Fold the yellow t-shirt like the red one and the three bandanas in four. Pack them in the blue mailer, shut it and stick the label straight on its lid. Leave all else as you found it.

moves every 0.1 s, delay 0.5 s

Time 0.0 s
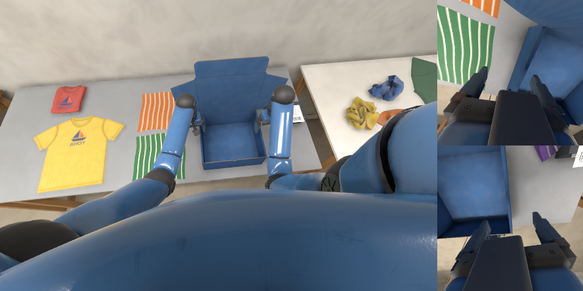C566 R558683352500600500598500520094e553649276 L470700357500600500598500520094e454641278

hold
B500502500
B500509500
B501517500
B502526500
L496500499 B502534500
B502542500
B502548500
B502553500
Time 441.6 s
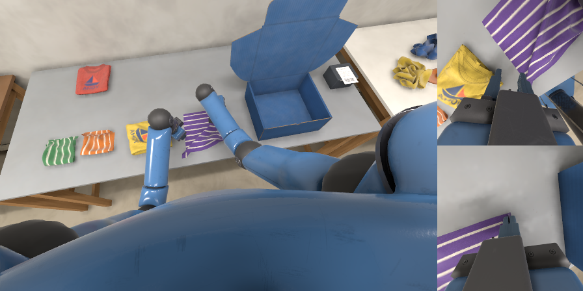C566 R505696387529592528595468507002e527637301 L458681345505596527575514435038e448649254

L502507522496514503500
L502509521496514502500
L502510519497514501500
L503511518497514501500
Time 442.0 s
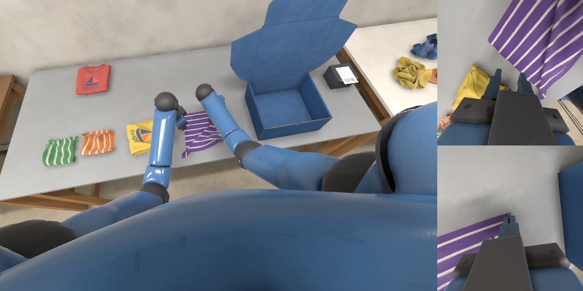C566 R505696387529592528595468507002e527637301 L457683358499598520562516423038e450645270

L503512514497513501500
L503511511497512501500
L503509507498510500500
L502506504499508500500
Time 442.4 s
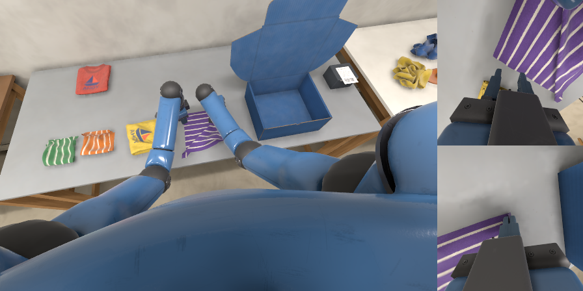C566 R505696387529592528595468507002e527637301 L458686368498599513544513411038e451639282

L501505501499505501500
L501503501500503500500
L501501501500501500500
L500500500
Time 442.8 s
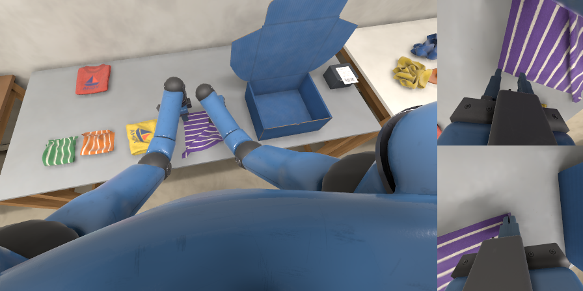C566 R505696387529592528595468507002e527637301 L459691374498600509527509404038e452633290

hold
hold
L500501499499500500500
L501502500498500499500
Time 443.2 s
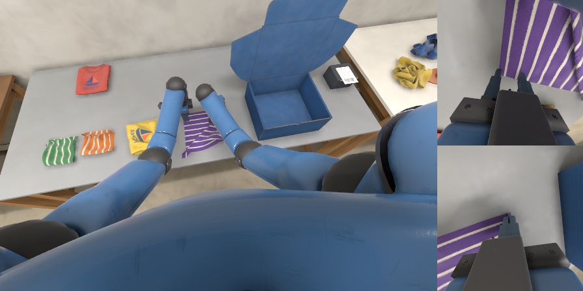C566 R505696387529592528595468507002e527637301 L460694376498600507517507402038e452631293

L503504501497500499500
L503505501496500499500
L502505500496500499500
L501503500
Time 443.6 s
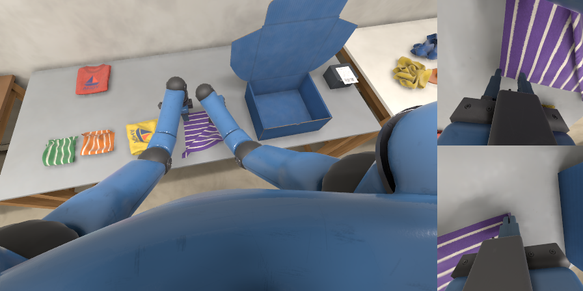C566 R505696387529592528595468507002e527637301 L460694376498600506517507402038e452631293

hold
hold
hold
L501502500
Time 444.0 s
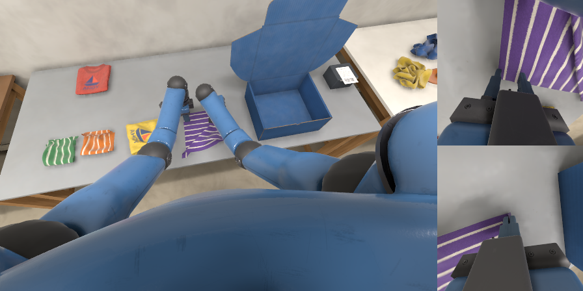C566 R505696387529592528595468507002e527637301 L461696376500600501517501401038e452629296

L501503500
L500503500
L500504500
L500504500
L500504499
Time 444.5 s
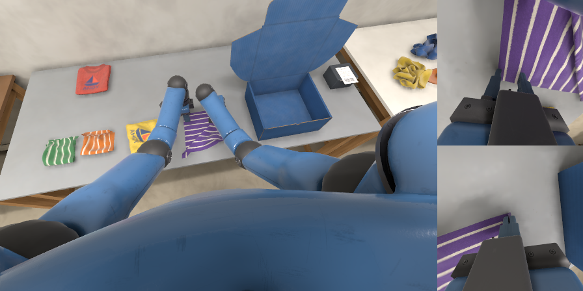C566 R505696387529592528595468507002e527637301 L461697377500600500517500401038e453627298

hold
hold
hold
L500504499500500500497
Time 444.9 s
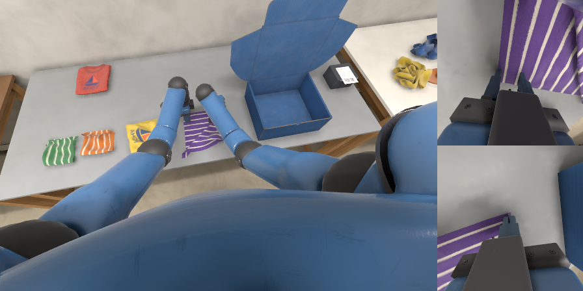C566 R505696387529592528595468507002e527637301 L461698377500600500517500401038e453627298

L500503499500500500508
hold
L500504499500500500497
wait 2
L500503499499500500496
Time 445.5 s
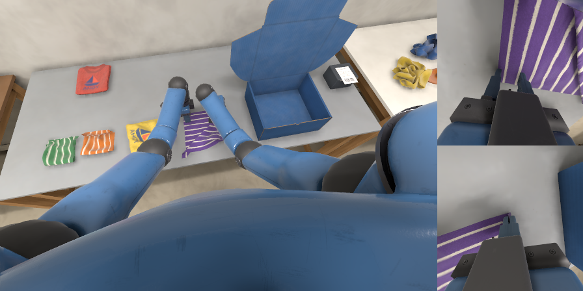C566 R505696387529592528595468507002e527637301 L461698377500600500517500401038e453627299

L500503499499500500508
L500504500500500500497
hold
L500503499
L500503499500500500508
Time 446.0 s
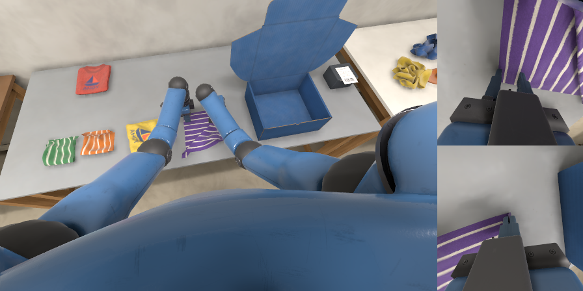C566 R505696387529592528595468507002e527637301 L461698377500600500517500401036e453627299

L499503499500500500497
L499504499
hold
L500503499
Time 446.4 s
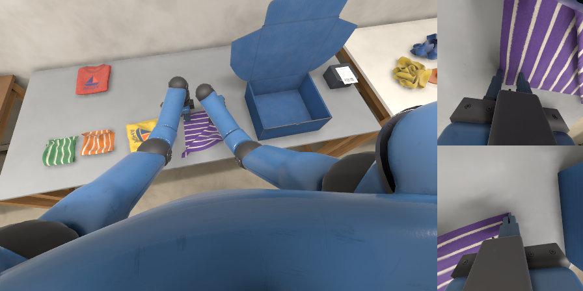C566 R505696387529592528595468507002e527637301 L461698377500600500517500401033e453627299

hold
L500504499500500500497
hold
L500503499500500500497
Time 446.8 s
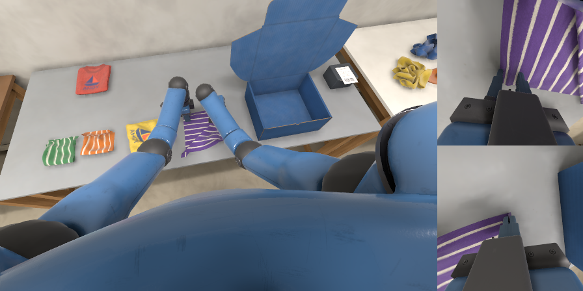C566 R504696387529592528595468507002e527637301 L461698377500600500517500401031e453627299

hold
L499504499499500500497
hold
L500503499500500500497
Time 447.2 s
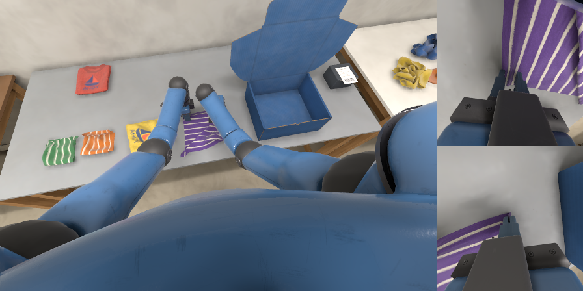C566 R505696387529592528595468507002e527637301 L461698377500600500517500401024e453627299

hold
L500504499500500500497
hold
L500504499499500500497
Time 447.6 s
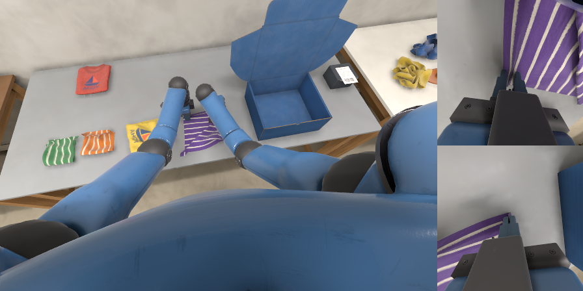C566 R505696387529592528595468507002e527637301 L461698377500600500517500401018e453627299

hold
L499504499500500500497
hold
hold
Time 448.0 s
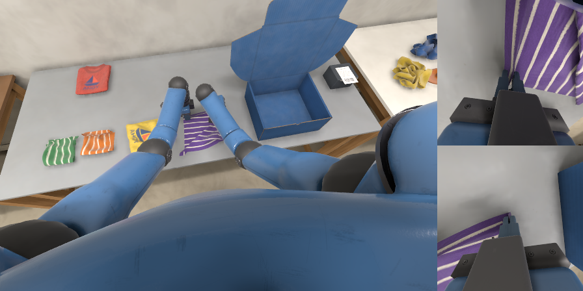C566 R505696387529592528595468507002e527637301 L461698377500600500517500401012e453627299

hold
L500503499
hold
hold
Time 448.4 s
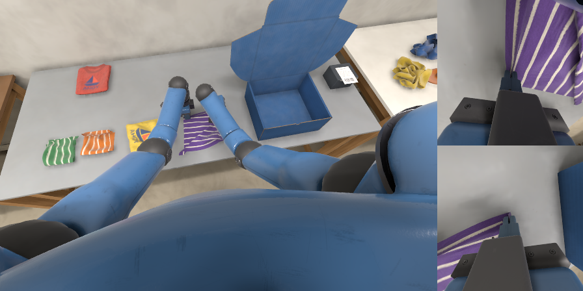C566 R505696387529592528595468507002e527637301 L461698377500600500517500401003e453627299

L500504499
hold
hold
L499503499
hold
hold
L500504499
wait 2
R500499501500500501500 L499502498500500500497
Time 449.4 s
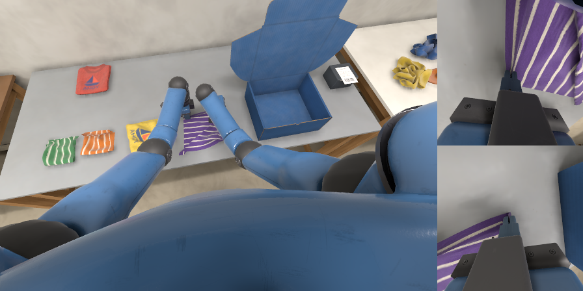C566 R505696387529592528595468507002e527637301 L461698377500600500517500401003e453627299

R500497500501500503500 L498499498502500500500
R500493500501499504500 L497494498504500500500
R500487500502499506500 L496487498505500501505
R500482499502499507500 L494480499506500502500
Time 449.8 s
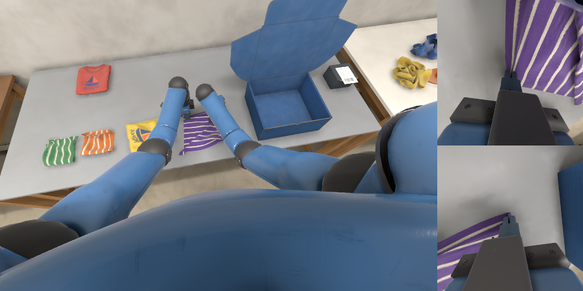C566 R505696387529592528595468507002e527637301 L461698377500600500517500401003e453627299

R500479498502499508500 L494476499507500502500
R500475500503498509500 L493473499509500501500
R500474500504498509500 L493471499510500501500
R500472500505498509500 L493470500511500500500
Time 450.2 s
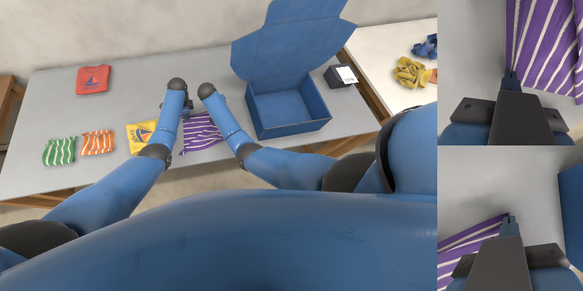C566 R505695386525592529596472507002e529638299 L460697376500600503516503401002e452629295

R499472501507497509500 L493470500513500500500
R499471501508497509500 L493469500513500500500
R499470501507497508500 L493469501512500499500
R499470501507497508500 L493469501512500499500
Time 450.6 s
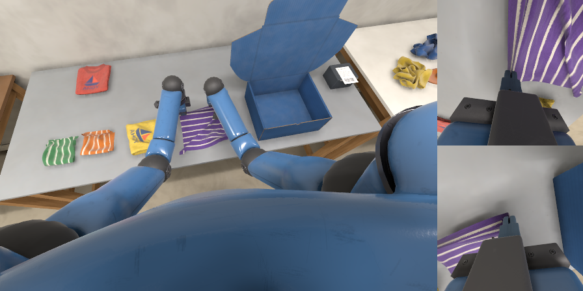C566 R504684387511593534599485509002e533641296 L457686376498599517516517403002e451635288

R500471502507498508500 L493469501512500500500
R501470502507498508500 L494469502512500500500
R501469503508498507500 L494469502512500500500
R502469505508498506500 L494468503512500500500
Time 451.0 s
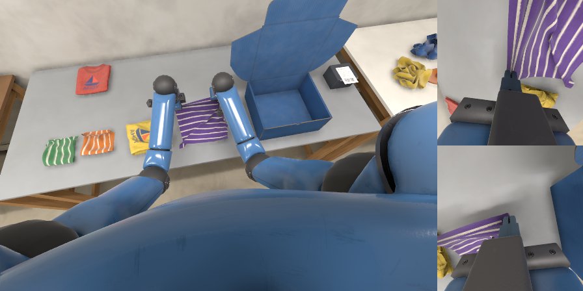C566 R504671387496590544599498512002e537643292 L455672376498594535516535408002e450640280

R502468506508499506500 L494468504511500500500
R502468508509499506500 L493469506511499501500
R502468510509499505500 L492469508511499501500
R502468510510499505500 L493469508512499500500
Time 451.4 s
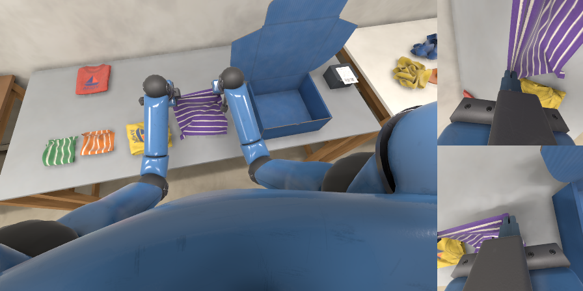C566 R503658387483583552598510518002e539644290 L453658377500586552516551416002e449642275

R503469510510499506500 L493468508513499500500
R503470509509500506500 L493470507511499501500
R504472508509500505500 L494473506509499501500
R504477507508501504500 L494478505508498500500
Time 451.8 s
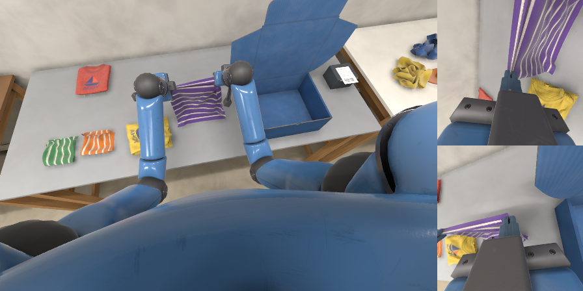C566 R502644389472574561596517523002e541644290 L451644379501575566516565426002e448643273

R504483506506501503500 L494483504507498500500
R504489505505501502500 L495489502505499501500
R504494504 L495495501503499501500
hold
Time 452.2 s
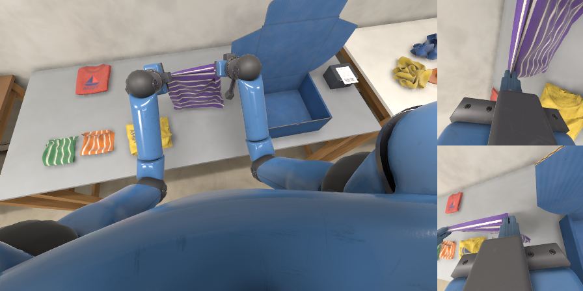C566 R501630393463561570593523529002e541644292 L450630382502563578516577438002e447643274

R505500502501502499500 L495500500
hold
hold
hold
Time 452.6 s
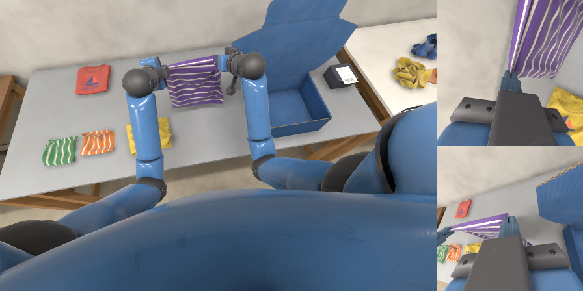C566 R501624394459553574591525533002e542644292 L450624384502555583516582445002e447643274

hold
hold
hold
hold
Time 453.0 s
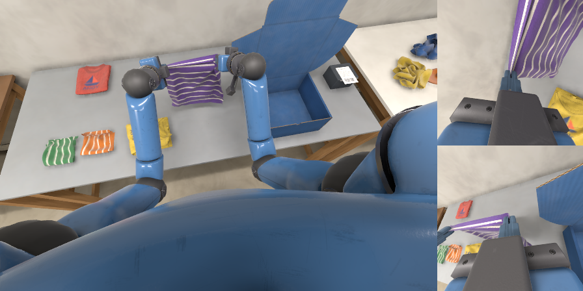C566 R501623394458553574591525533002e542644292 L450623384502554584517583446002e447643274

hold
hold
hold
hold
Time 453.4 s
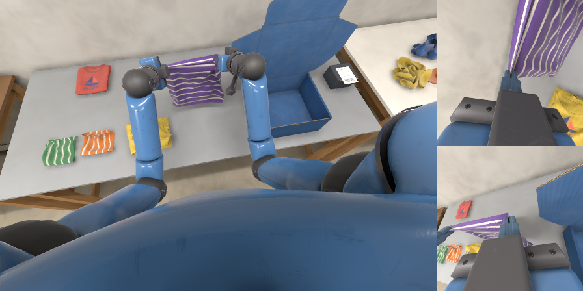C566 R501623394458553574591525533002e542644292 L450623384502554584517583446002e447643274

hold
hold
hold
hold
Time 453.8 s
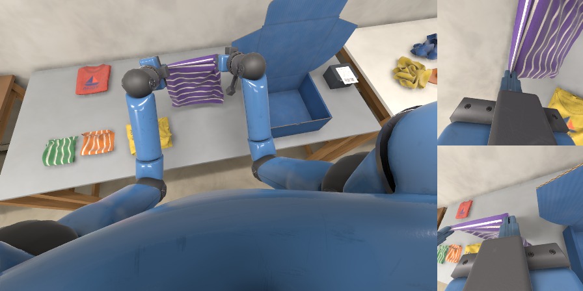C566 R501623394458553574591525533002e542644292 L450623384502554584517583446002e447643274

hold
hold
hold
hold
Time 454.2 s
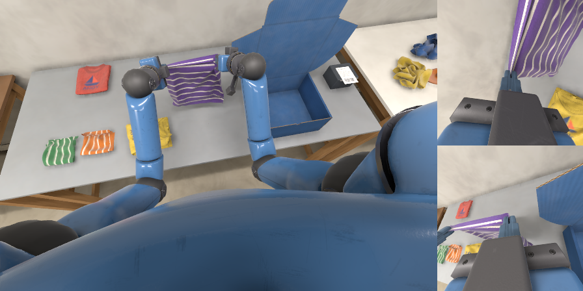C566 R501623394458553574591525533002e542644292 L450623384502554584517583446002e447643274

hold
R505501502501501497500
R505501502502500494500
R504501502502498492500 L495502500499498501500
R504501502503497490500
